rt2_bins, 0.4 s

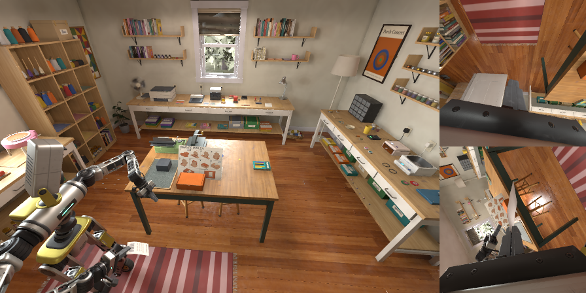R 444 -97 266, 31 86 -40, -27 -33 -91, 0. L 466 227 264, 55 -15 -82, 26 97 0, 0. Base. Camera 958 -527 1234, -8 82 -56, 100 10 0

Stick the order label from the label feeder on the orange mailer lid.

0 128 128 128 128 128 128 255 128 128 128 128 128 128 247 201 138 180
